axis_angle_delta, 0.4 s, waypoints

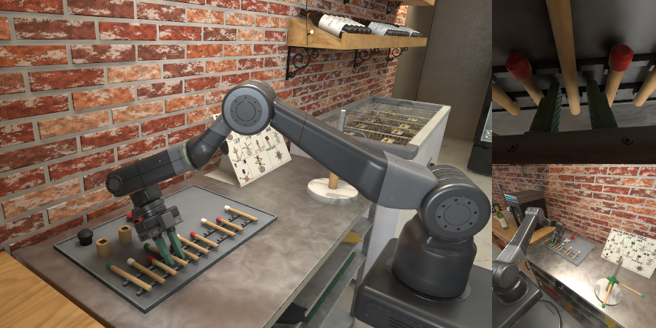R 596 233 27, -56 0 -83, 0 -100 0, 26. Base. Camera 18 759 577, 54 -76 -35, -81 -59 5

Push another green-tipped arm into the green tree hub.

position: 0.0 0.0 0.0; rotation: -0.57 0.82 0.01 0.1; gripper: 0.0
base: 0.0 0.0 0.0
